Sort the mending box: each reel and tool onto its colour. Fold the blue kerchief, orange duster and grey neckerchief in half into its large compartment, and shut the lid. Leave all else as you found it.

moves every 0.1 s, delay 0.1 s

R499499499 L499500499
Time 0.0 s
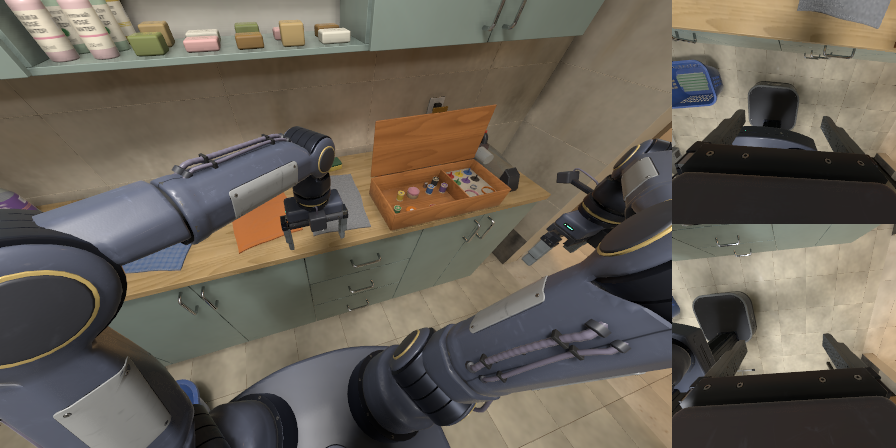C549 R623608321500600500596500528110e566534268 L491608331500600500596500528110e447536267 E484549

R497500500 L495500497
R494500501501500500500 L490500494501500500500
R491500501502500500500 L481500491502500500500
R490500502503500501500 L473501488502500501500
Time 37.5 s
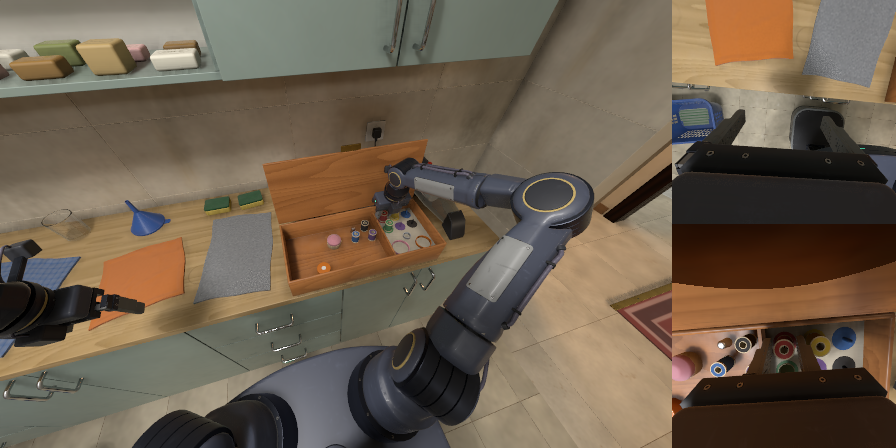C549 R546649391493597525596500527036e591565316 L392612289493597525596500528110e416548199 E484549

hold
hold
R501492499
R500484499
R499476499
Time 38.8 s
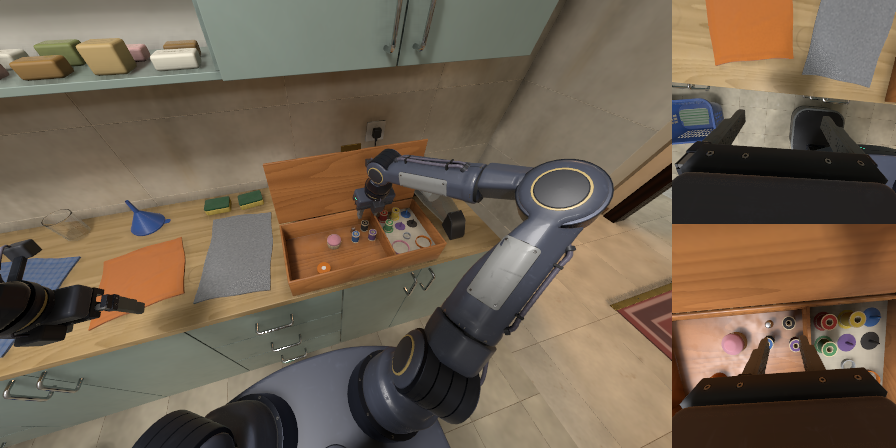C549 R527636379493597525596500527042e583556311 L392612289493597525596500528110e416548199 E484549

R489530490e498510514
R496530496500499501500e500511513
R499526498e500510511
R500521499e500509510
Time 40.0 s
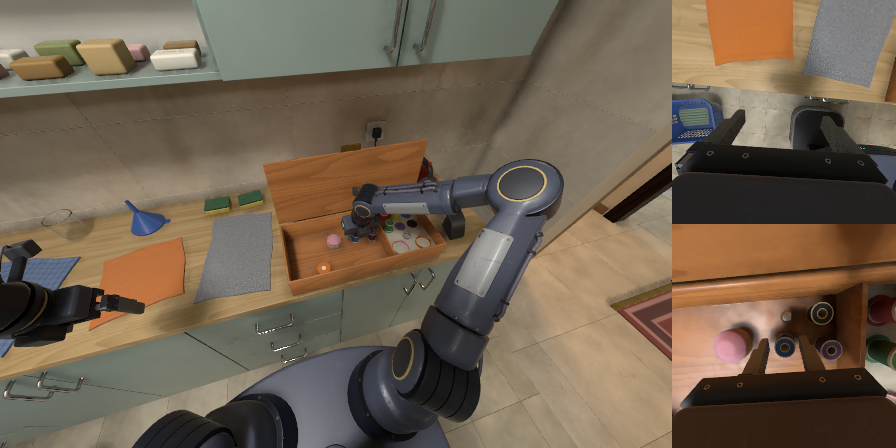C549 R520657374493597525596500527042e581563321 L392612288493597525596500528110e416548199 E484549

hold
hold
R501499499500500500496
hold
R501499500500500500496
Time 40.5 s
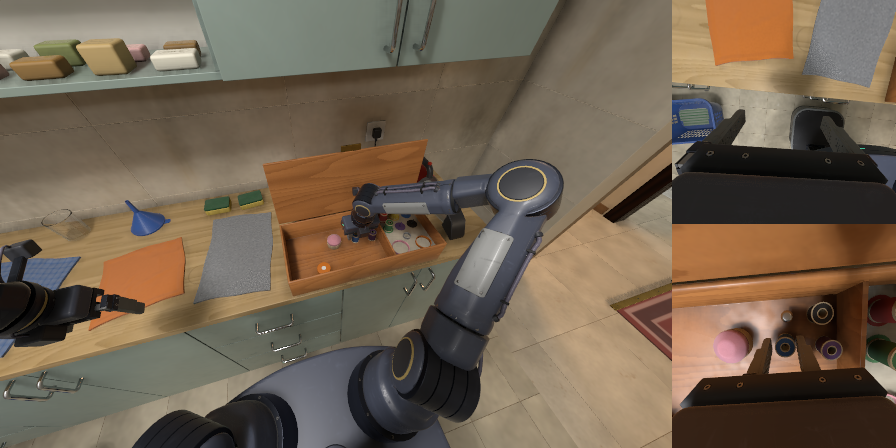C549 R520657374493597525596500528034e581563321 L392612289493597525596500528110e416548199 E484549

hold
R500500499500500500496
hold
R500499499500500500496
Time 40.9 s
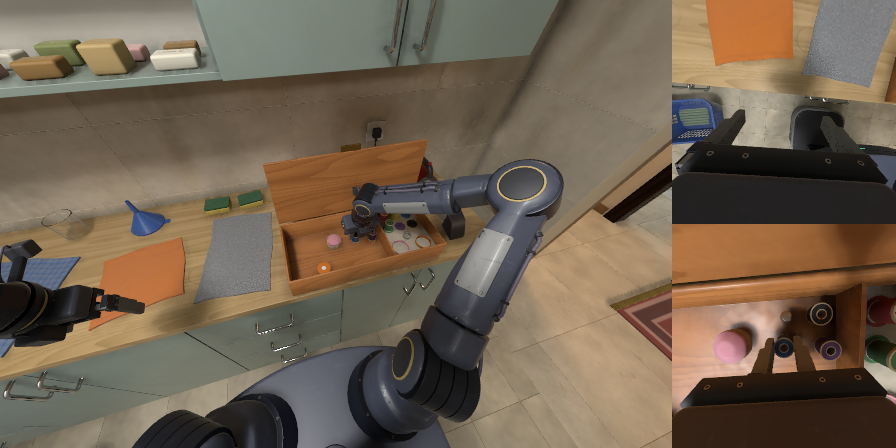C549 R520657374493597525596500527026e581563321 L392612289493597525596500528110e416548199 E484549

hold
hold
hold
R501499499501500500496
hold
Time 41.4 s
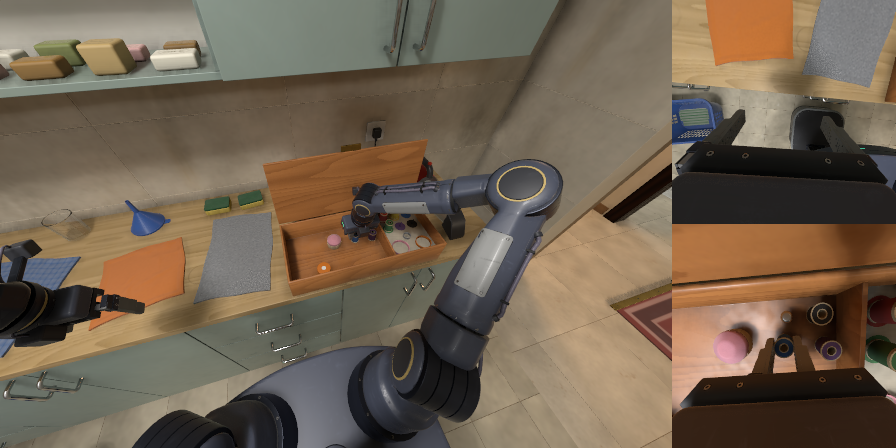C549 R520657374493597525596500527025e581563321 L392612289493597525596500528110e416548199 E484549

hold
R500500499
R500499499
R500493499
R501485499
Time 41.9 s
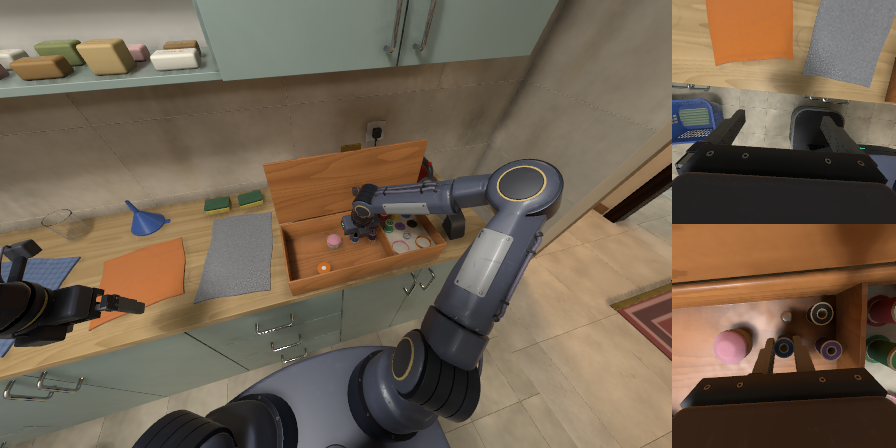C549 R520657374493596525596500527025e581562321 L392612289493597525596500528110e416548199 E484549

R501476499
R500468499
R502462500e503489485
R505459502
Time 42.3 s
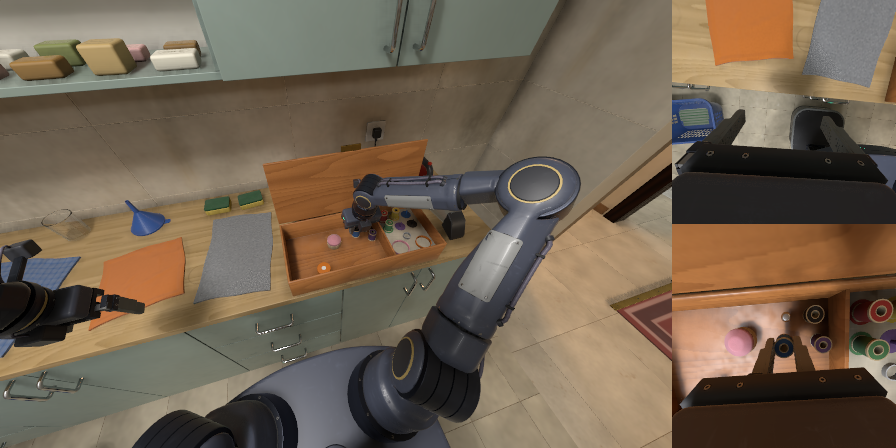C549 R520648374493596525596500527025e581558316 L392612288493597525596500528110e416548199 E484549

R516466507
R527477512
R537489517
R545496521e515506494
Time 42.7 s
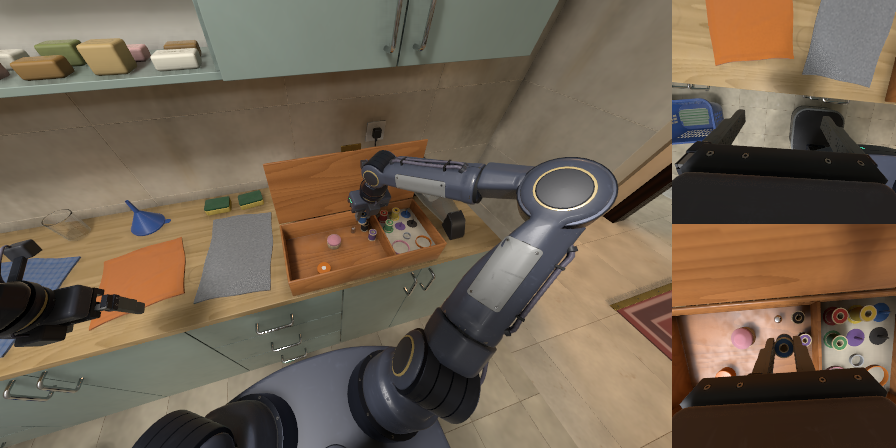C549 R526634377493596525596500528025e584554309 L392612289493597525596500528110e416548199 E484549

R548500522e517509497
R548500522e515510498
R548499522
R546500522
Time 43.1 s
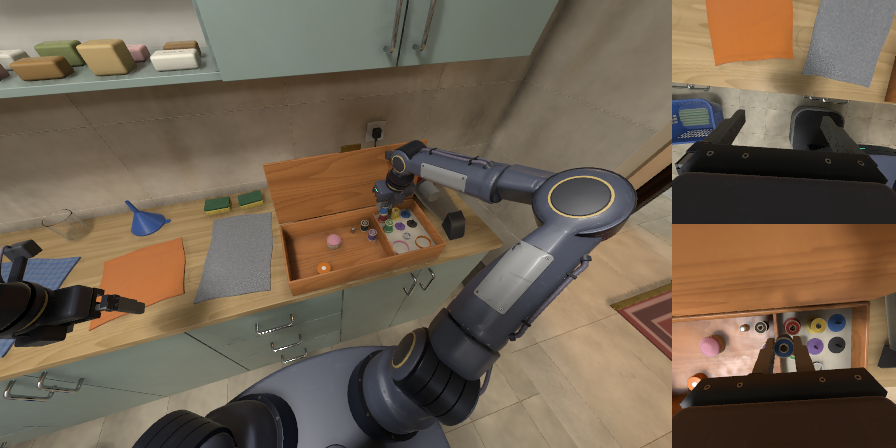C549 R546633387492597525596500528025e590557307 L392612289493597525596500528110e416548199 E484549

R545500521
R541502519
R527509512
R513517505e507512506
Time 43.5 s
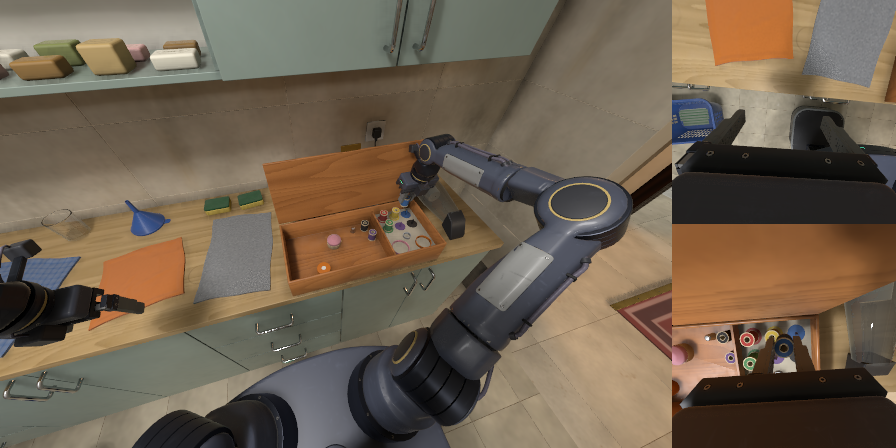C549 R565633396492597525596501528025e595562308 L391612289493597525596500528110e416548199 E484549

R505517501
R501512500
R500506499
hold
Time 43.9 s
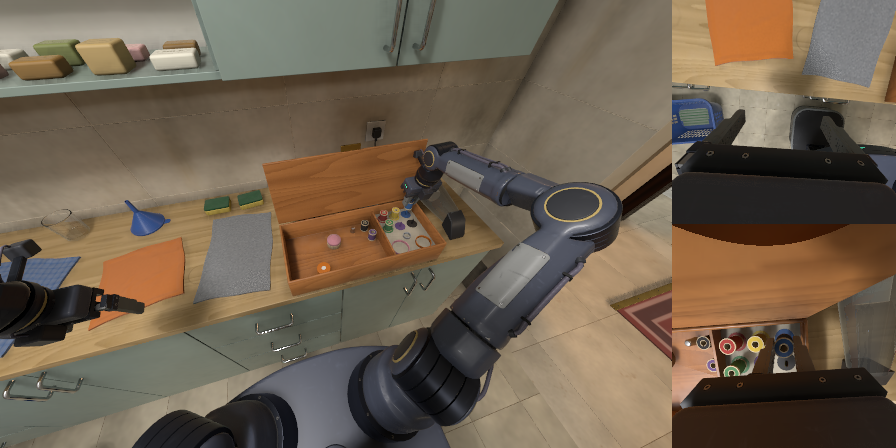C549 R569640397493597525596500528025e597566310 L391612289493597525596500528110e416548199 E484549

hold
hold
R500504499
R500509499
R499511499
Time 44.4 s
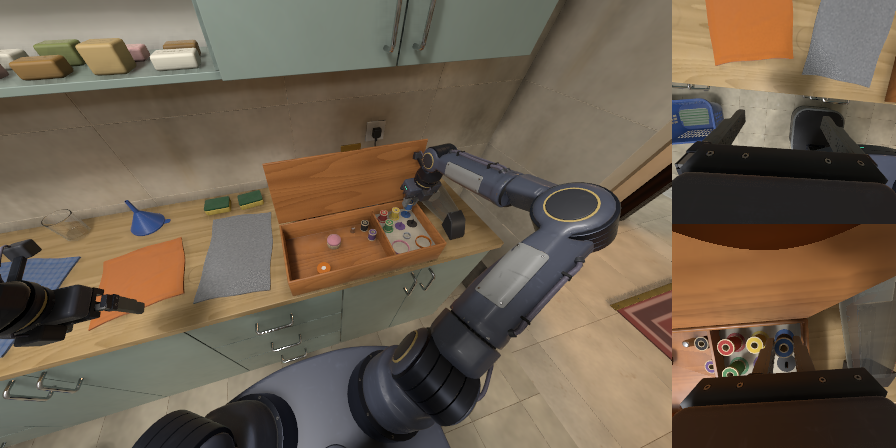C549 R569641398493596525596500527025e597566310 L392612289493597525596500528110e416548199 E484549

R499511498
R500510499
R500509499
hold
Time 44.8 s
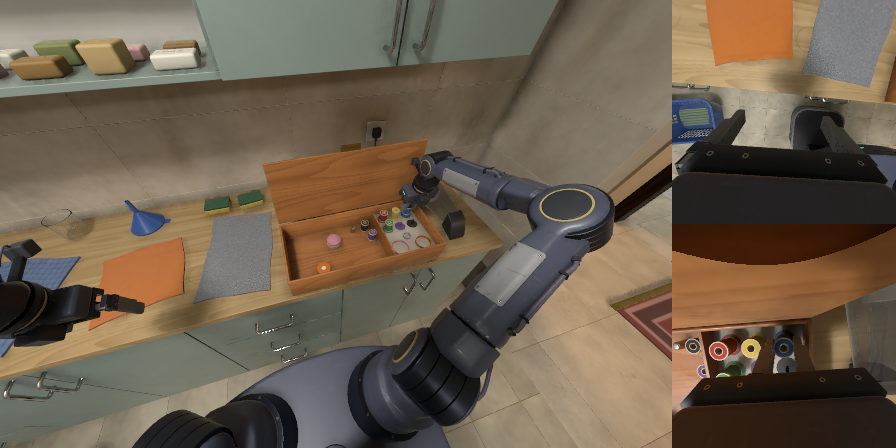C549 R568646397493597525596500527025e598568312 L391612289493597525596500528110e416548199 E484549

R500501499
hold
hold
R500499499500500500510
R500499499500500500508
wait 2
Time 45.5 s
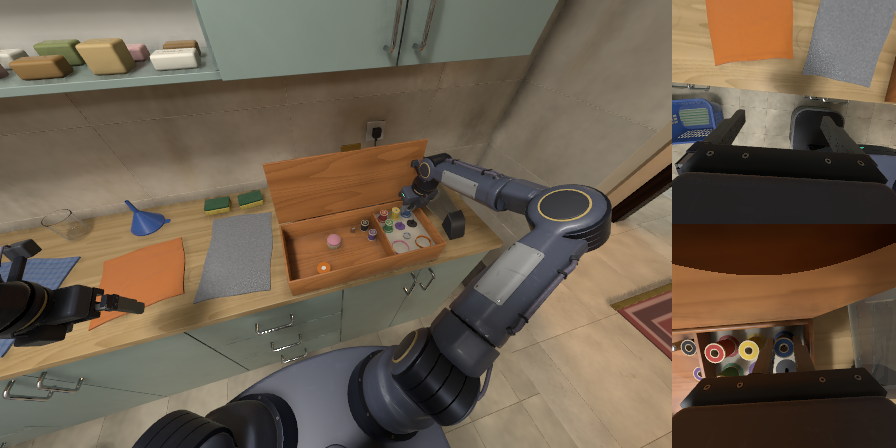C549 R569648397493597525596500527025e598569312 L391612289493597525596500528110e416548199 E484549

hold
hold
hold
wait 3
R500492499
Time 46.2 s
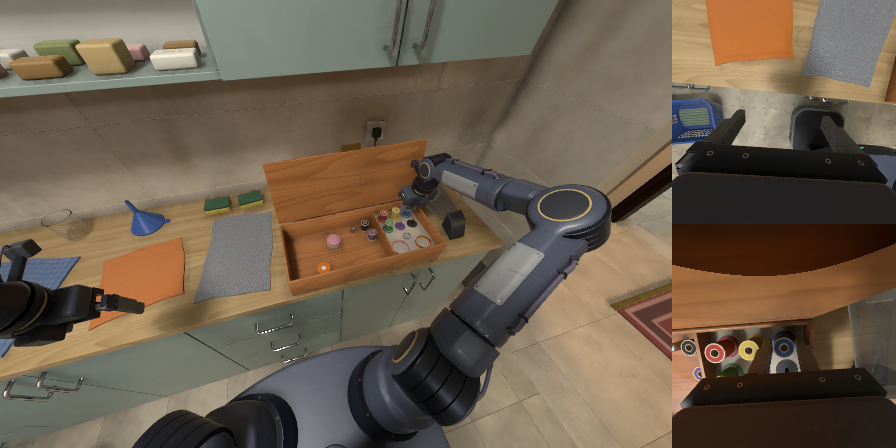C549 R569648397493597525596500527033e598569312 L391612289493597525596500528110e416548199 E484549

R500484499
R498476499
R495473497e497492495
R482478494
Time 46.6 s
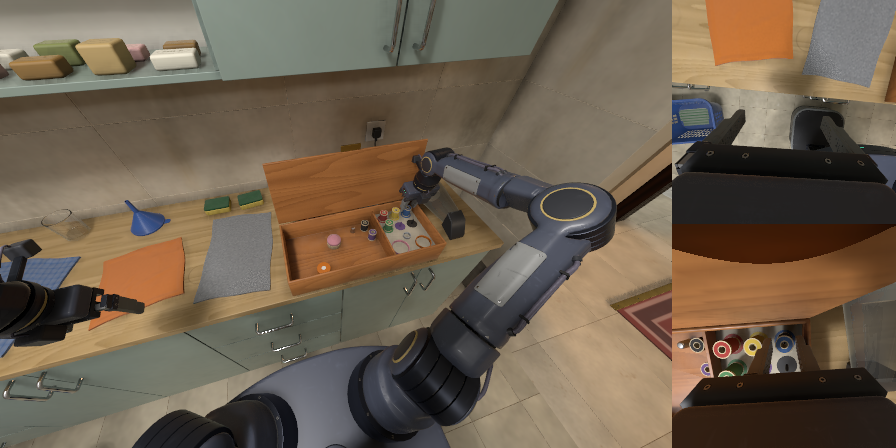C549 R568642398493597525596500527033e597566311 L391612289493597525596500528110e416548199 E484549

R469485491
R457493488
R452497486
R448499485e485494509
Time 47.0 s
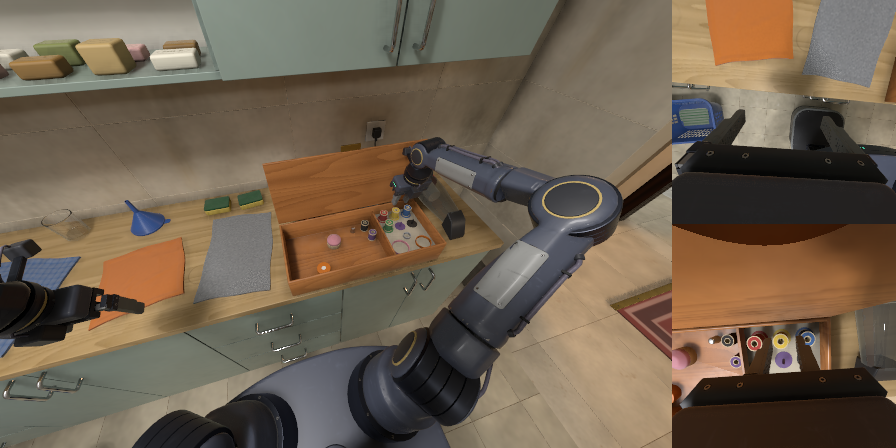C549 R556636394493597525596500527033e593562310 L392612289493597524596500528110e416548199 E484549

R448499485e485497511
R450500485e483498512
R451501486e481499514
R457507487e483501515
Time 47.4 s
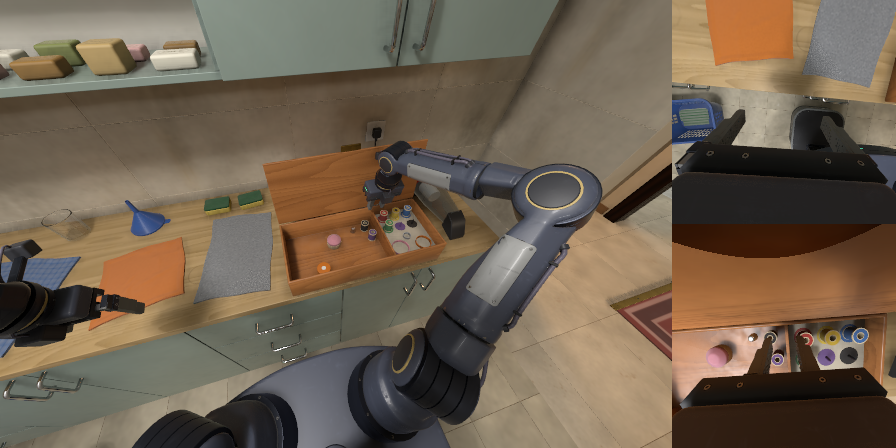C549 R534636388493597525596500527033e586560314 L392612288493597524596500528110e416548199 E484549

R466515490e485505516
R479525494e491509515
R492532496e496512514
R498531498
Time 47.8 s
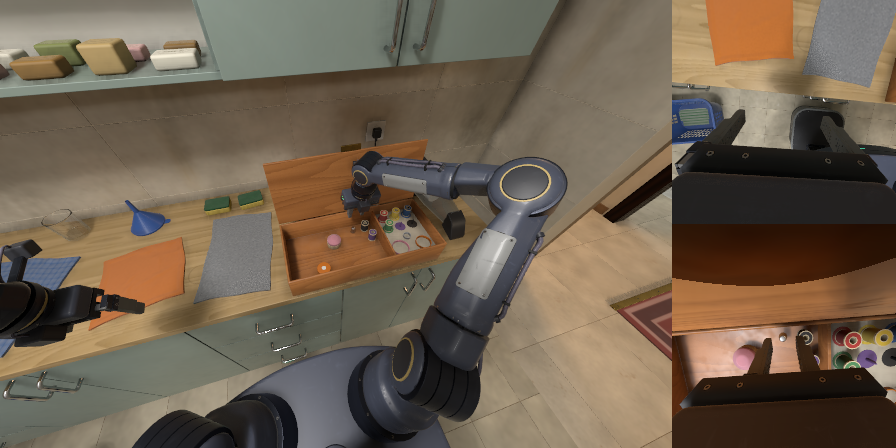C549 R519642385493597525596500527033e580562321 L392612289493597524596500528110e416548199 E484549

R500525499
R500521499500500500500
R501518499
R501515499
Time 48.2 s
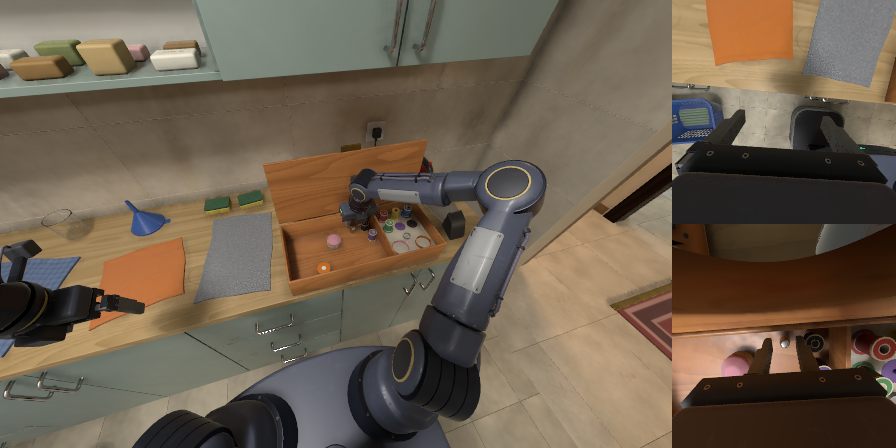C549 R519654384493597525596500527033e579566325 L392612288493597525596500528110e416548199 E484549

R501512499
R500506499
hold
hold
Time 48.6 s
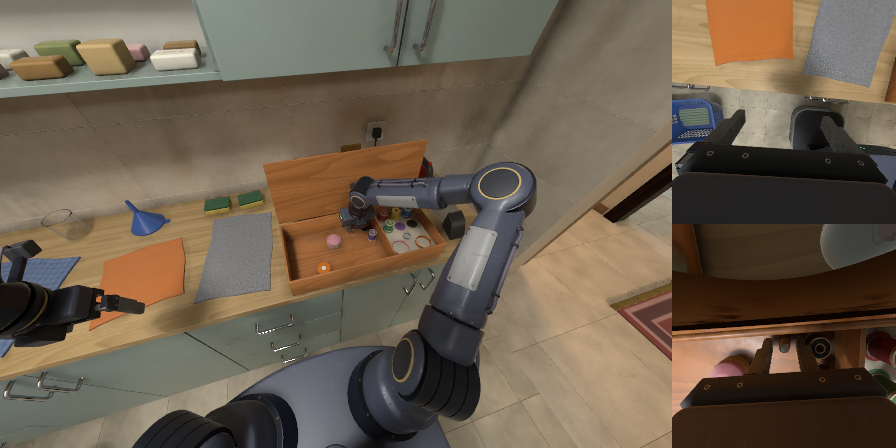C549 R519660384493597525596500527033e578568327 L392612288493597525596500528110e416548199 E484549

R501499499
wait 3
R501499500
hold
R501500499
hold
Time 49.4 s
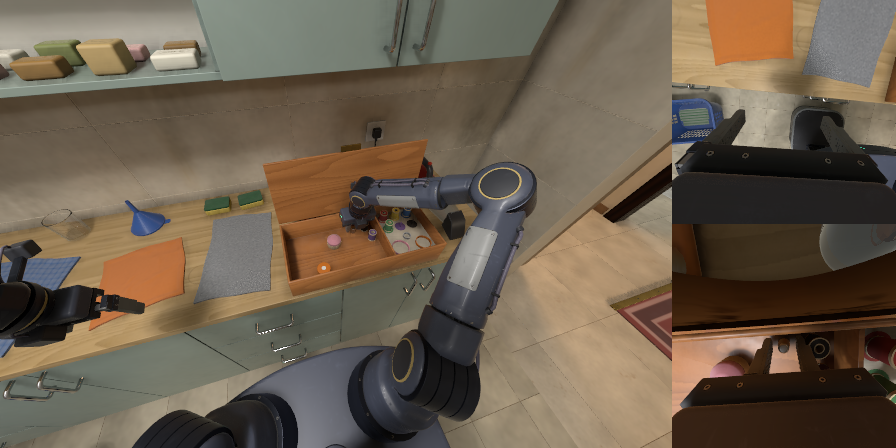C549 R519659384493597525596500527033e579568327 L392612288493597525596500528110e416548199 E484549

R501499499500500500497
hold
hold
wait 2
R500500499500501500497
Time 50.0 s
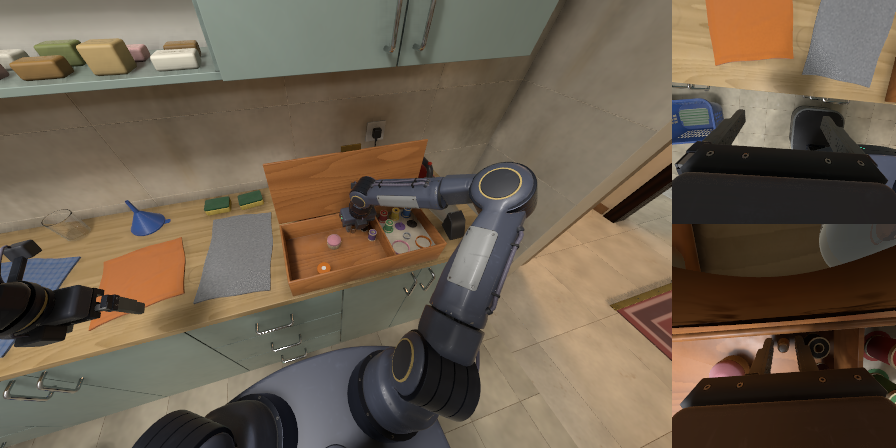C549 R519659384493597525596500527030e579568327 L392612288493597525596500528110e416548199 E484549

hold
R500499499500500500497
hold
R500499499500500500497
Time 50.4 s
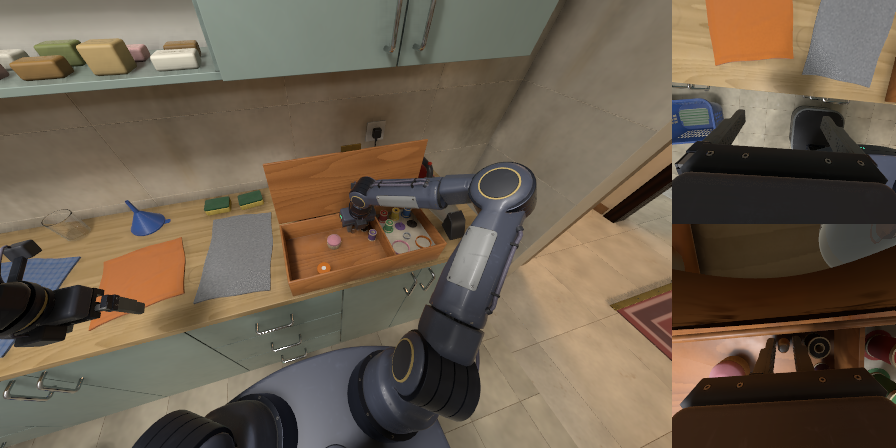C549 R519660384493597525596500527024e578568327 L392612288493597525596500528110e416548199 E484549

hold
R501500500500500500497
hold
R500499499500500500497
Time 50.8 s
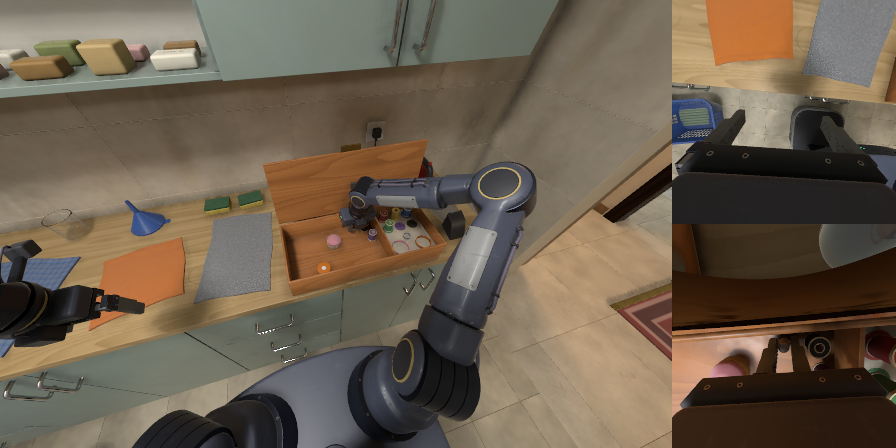C549 R519660384493597525596500527018e578568327 L392612288493597525596500528110e416548199 E484549

hold
R500499499500500500497
hold
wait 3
R500493499
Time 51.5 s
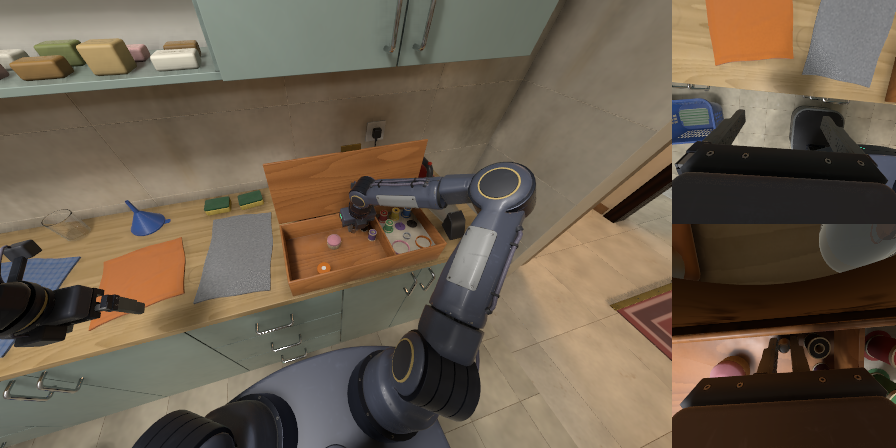C549 R519660384493597525596500527016e578568327 L392612288493597525596500528110e416548199 E484549

R500486499
R500477499e504493492
R501470499
R503463499
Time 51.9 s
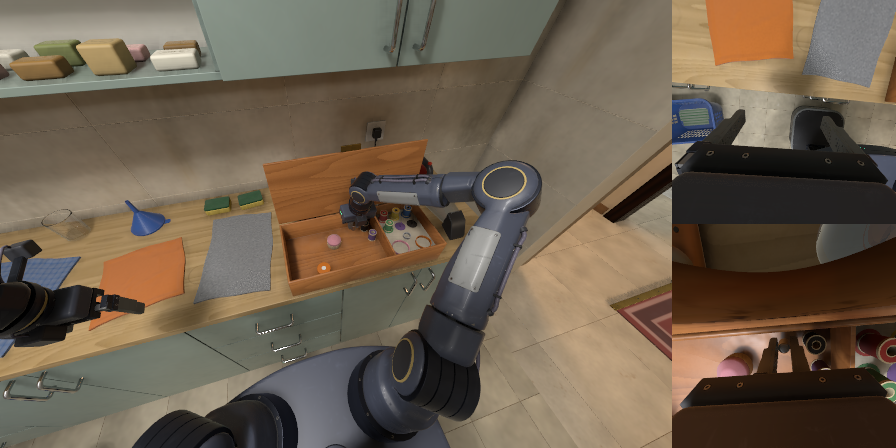C549 R519654384493597525596500527016e579566325 L392612288493597525596500528110e416548199 E484549

R505460498
R514466495
R525475492
R537488489e519489472
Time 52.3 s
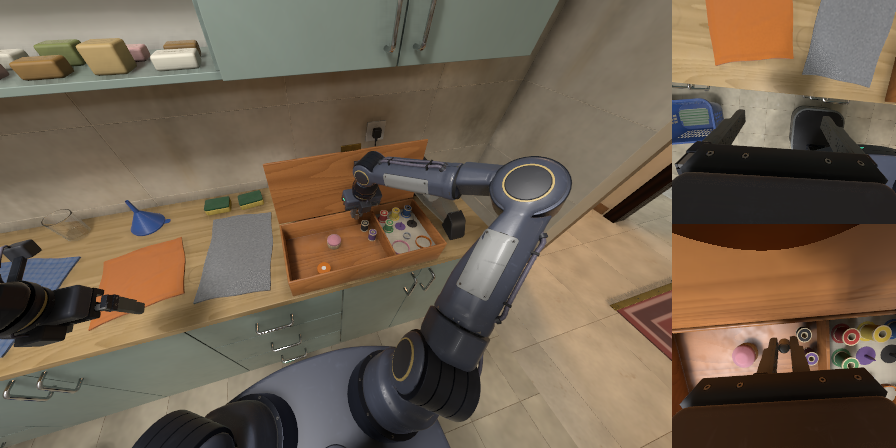C549 R522639383493597525596500527016e581559318 L392612288493597525596500528110e416548199 E484549

R546496487e521490468
R549499486e519489466
R548499486
R549500486
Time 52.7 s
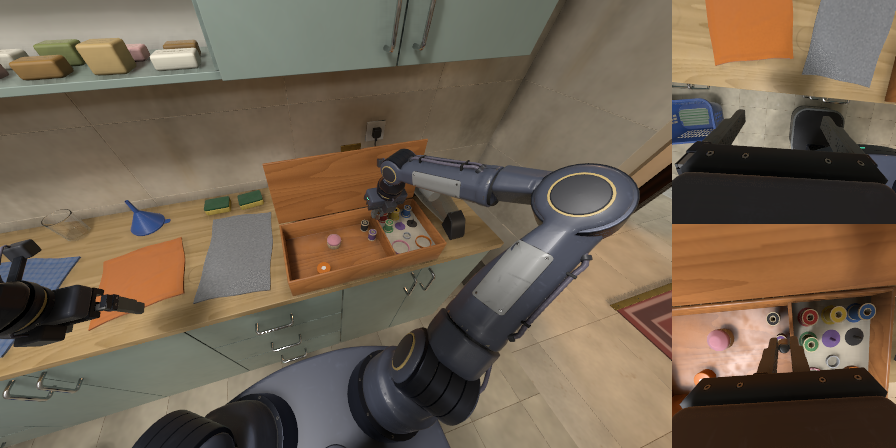C549 R540635379493597525596500527016e588554305 L391612289493597525596500528110e416548199 E484549

R548501486500500500500
R541505488
R531512490
R518519494
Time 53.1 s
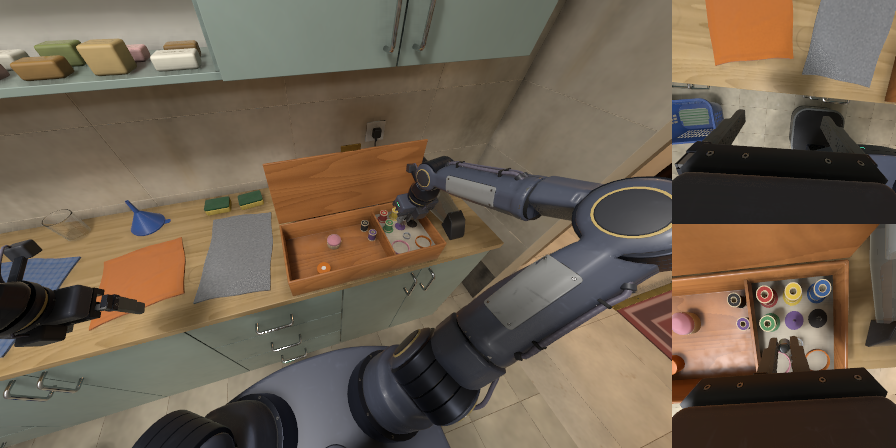C549 R559637373493597525596500527016e591550292 L391612289493597525596500528110e416548199 E484549

R507522498e509509506
R501519499e509510508
R500513499e505506506
R500507499
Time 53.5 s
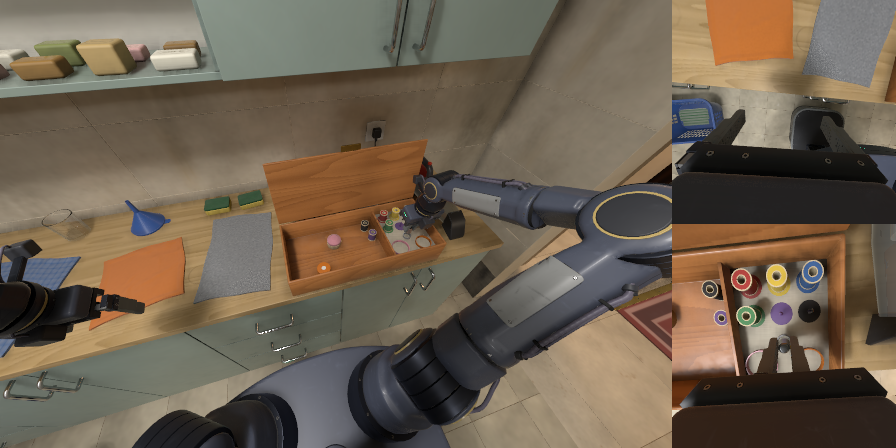C549 R564645372493597525596500527016e594553293 L391612289493597525596500528110e416548199 E484549

hold
hold
hold
R500502499
R500506499
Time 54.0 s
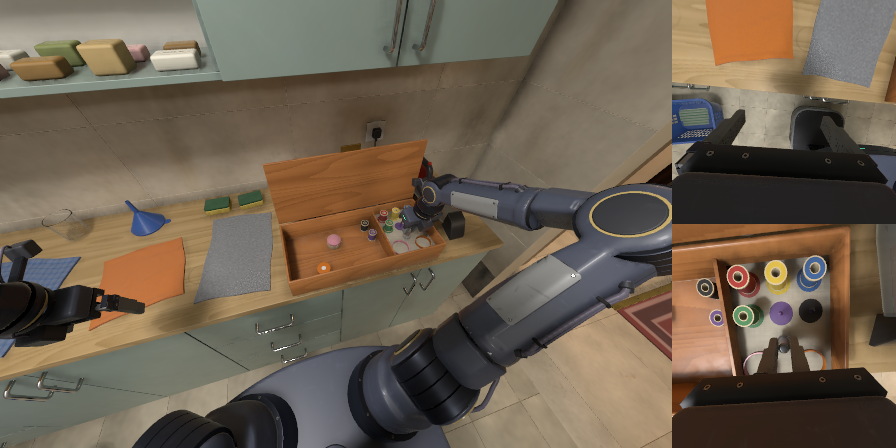C549 R564647372493597525596500527016e595553294 L391612289493597525596500528110e416548199 E484549

R500508499
R500507499
hold
hold
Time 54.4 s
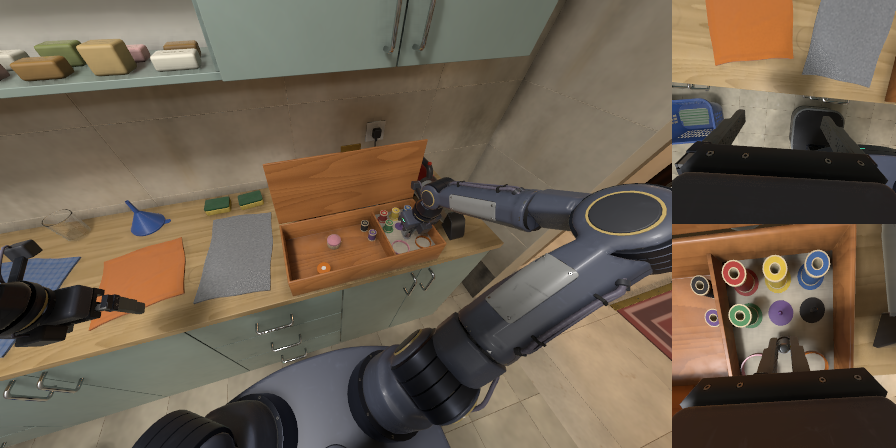C549 R564650372493597525596500527016e595555295 L391612289493597525596500528110e416548199 E484549

hold
R500500499500500500517
hold
hold
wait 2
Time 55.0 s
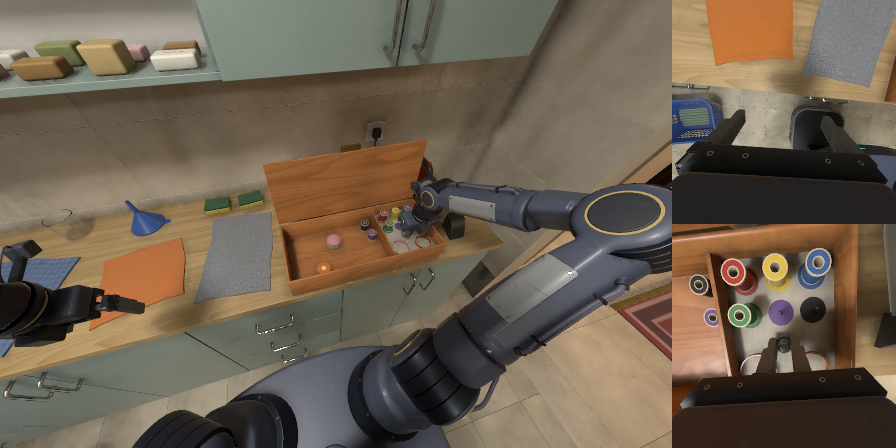C549 R564651372493597524596500527026e596555295 L392612289493597525596500528110e416548199 E484549

hold
R500499500
hold
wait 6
R500493499
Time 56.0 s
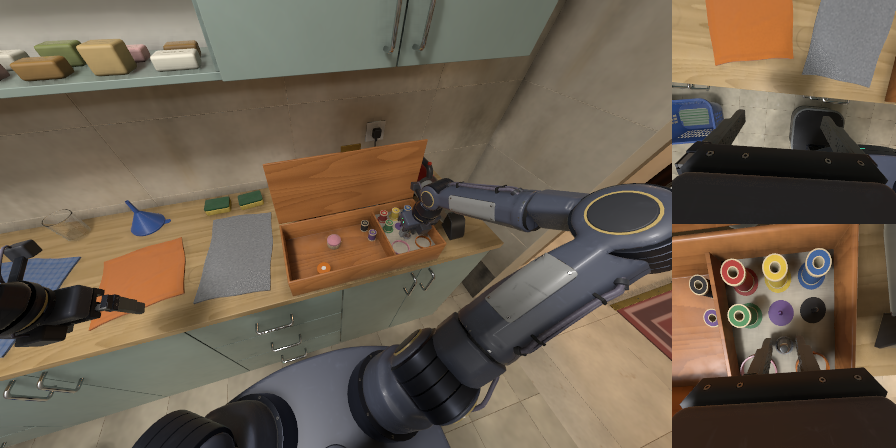C549 R564651372493597524596500527033e596555295 L391612289493597525596500528110e416548199 E484549

R499486499
R500478499
R499473500
R492472503502502500500
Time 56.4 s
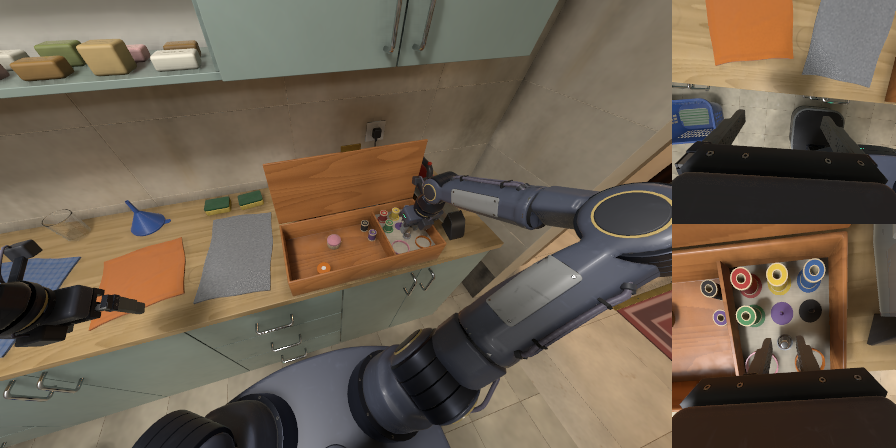C549 R564644372493597525596500527033e594552293 L391612289493597525596500528110e416548199 E484549

R482476507504505501500
R470485513506509501500
R460494518507513501500e491502520
R456499519508514501500e490506527
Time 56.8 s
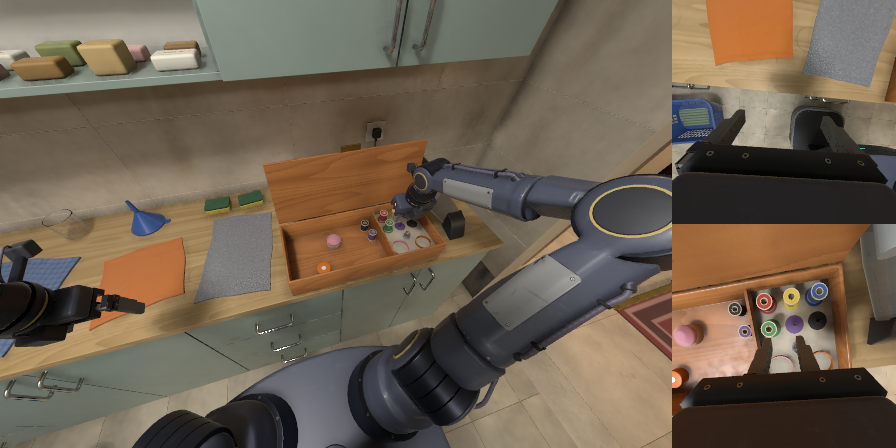C549 R554635376495595532599499517033e589549292 L392612289493597525596500528110e416548199 E484549

R455499520509514501500
R459500518509514501500
R462504517508514501500
R472514512506510501500
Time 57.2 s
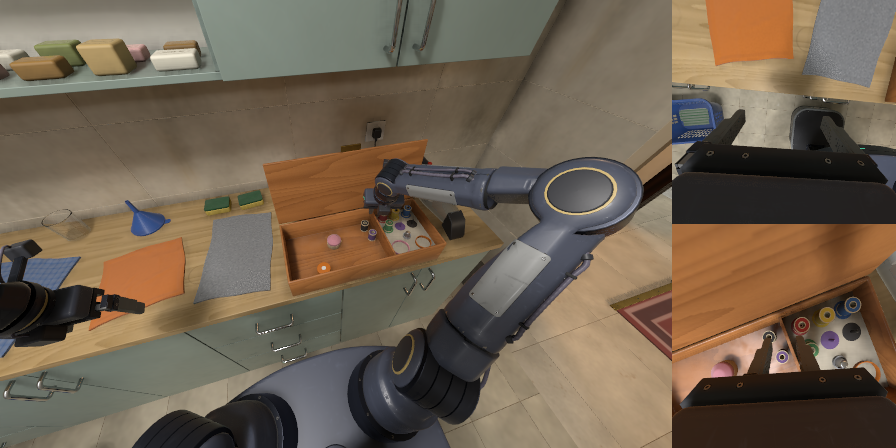C549 R536636385502590543600499496033e583551304 L392612289493597525596500528110e416548199 E484549

R484523506503504500500
R494527502
R498526499e500512515
R500519499e502510510
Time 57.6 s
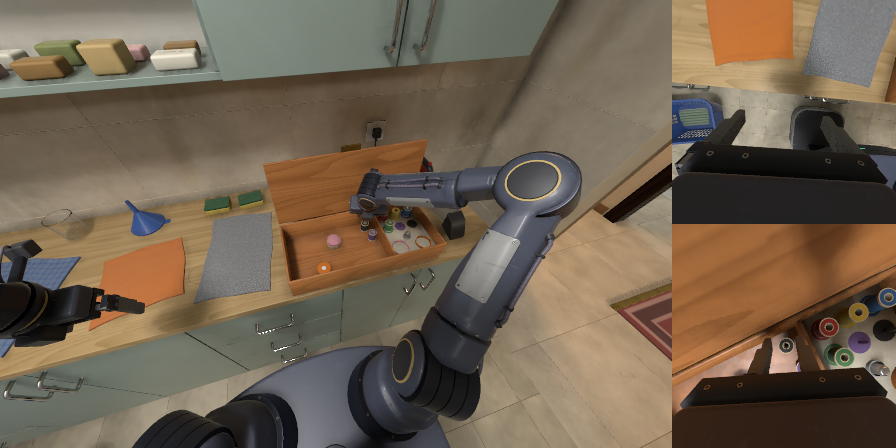C549 R529646388505588546599500490033e578555315 L392612288493597525596500528110e416548199 E484549

R501512499
R501506499
hold
hold
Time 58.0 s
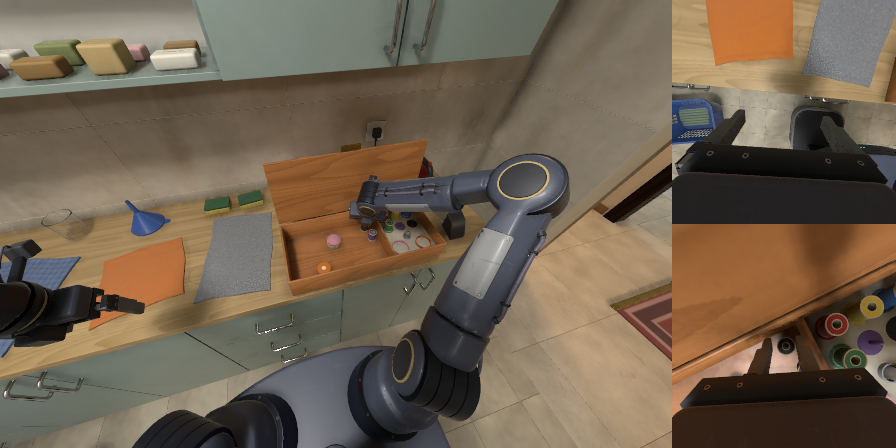C549 R529651388505588546599500490033e579558318 L392612288493597525596500528110e416548199 E484549

hold
R501503499
R501508499
R501510499
R501509499
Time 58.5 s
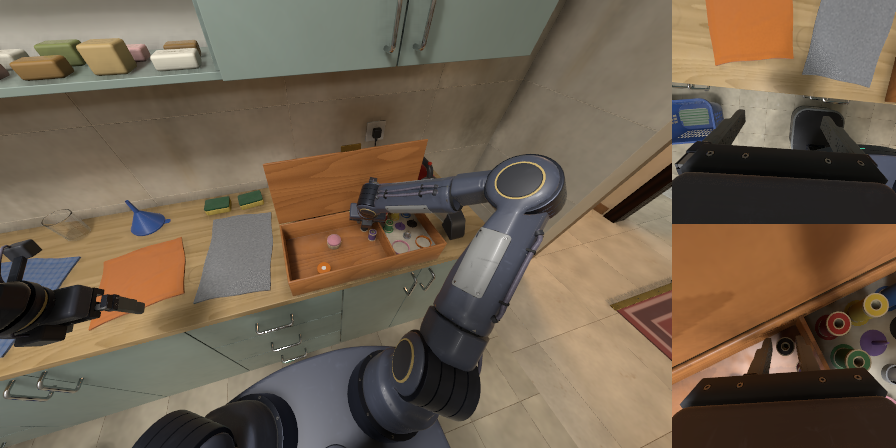C549 R529653388505588546599500490033e578559319 L392612289493597525596500528110e416548199 E484549

R501509499501501500500
R501507499
R500504499
hold
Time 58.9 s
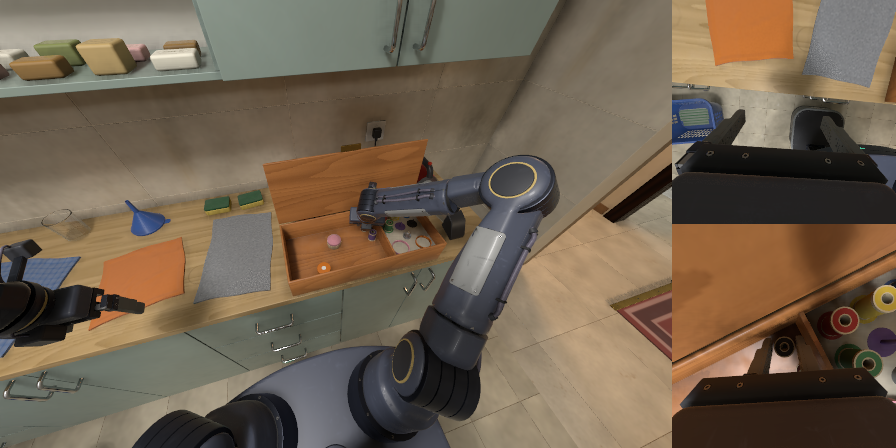C549 R530657388505588547599500489033e578561321 L392612289493597525596500528110e416548199 E484549

hold
R501499499
hold
hold
R500499499500500500496
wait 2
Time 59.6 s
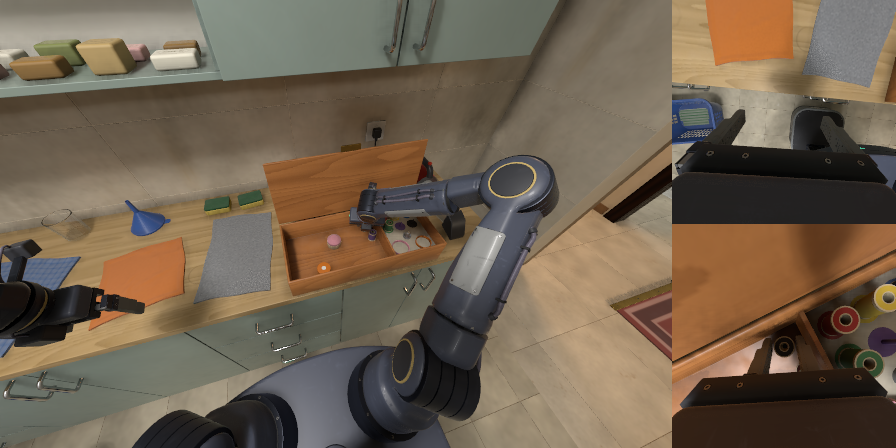C549 R530657388505588547599500489033e578561321 L392612289493597525596500528110e416548199 E484549

R501499499500500500496
hold
R500499499500500500496
hold
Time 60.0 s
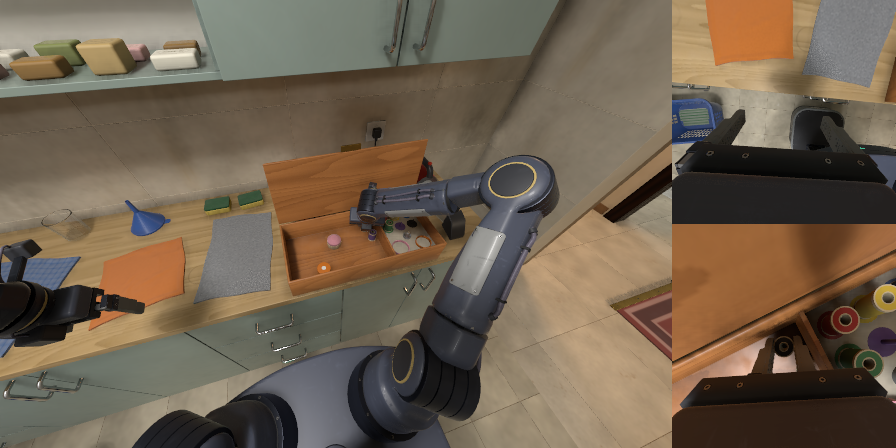C549 R530657388505588547599500489025e578561321 L392612289493597525596500528110e416548199 E484549

R500500499500500500496
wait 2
R501493499
R501486499
R501477499
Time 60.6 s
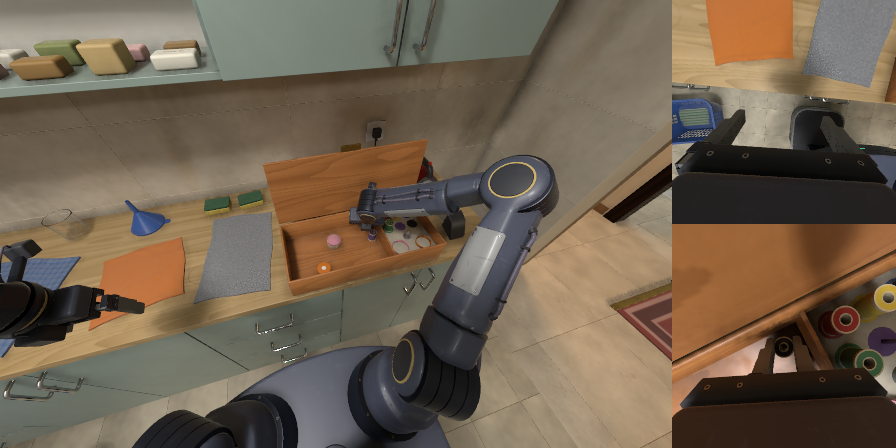C549 R530656388505588547599500489025e578560321 L392612288493597524596500528110e416548199 E484549

R501471500
R501464500e504488483
R502460499e505487481
R512466499500504500500
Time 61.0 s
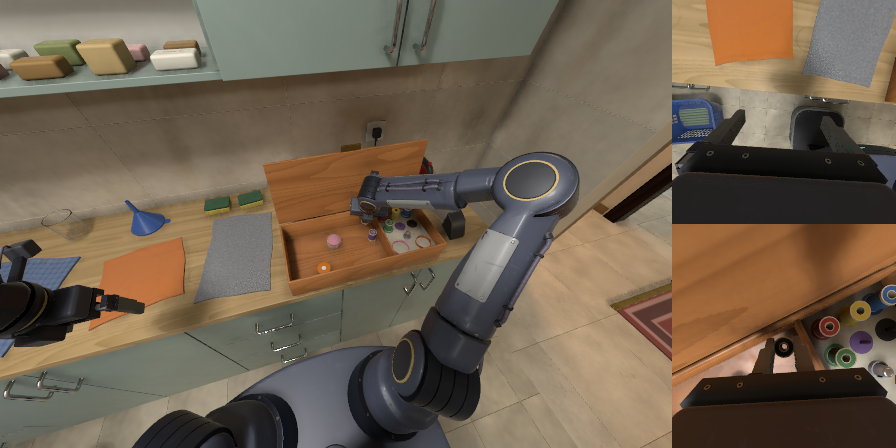C549 R530644388505588547599500489025e579555315 L392612288493597525596500528110e416548199 E484549

R522474499500509500500
R532487498500513500500
R540495498500515500500
R545499498500517500500
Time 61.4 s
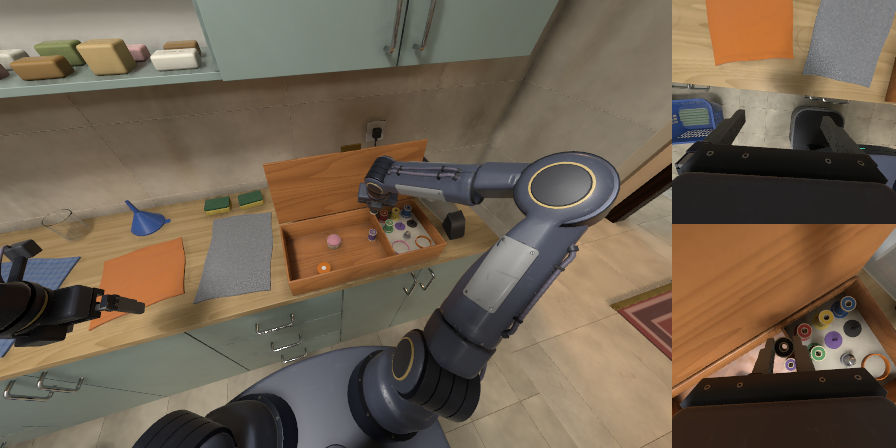C549 R538633387511588546597500478025e580550307 L392612289493597525596500528110e416548199 E484549

R544500498500517500500
R544500498500517500500e506498491
R543500497500516500500e506499492
R541500497500516500500e504499494
